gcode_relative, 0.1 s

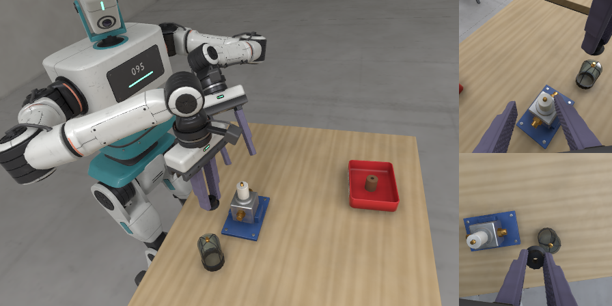R 530 -223 201, 0 0 -100, -6 -100 0, 25. L 510 -64 193, 52 -34 -78, -55 -84 0, 58. Base. Camera 875 -568 713, -48 61 -63, 84 53 -13

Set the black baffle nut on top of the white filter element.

T1 G91 G1 X-0.5 Y21.9 Z-1.5 A-0.1 B0.0 C7.7 S13.5
T2 G91 G1 X-7.5 Y20.0 Z2.9 A-0.1 B-0.1 C1.7 S58.4
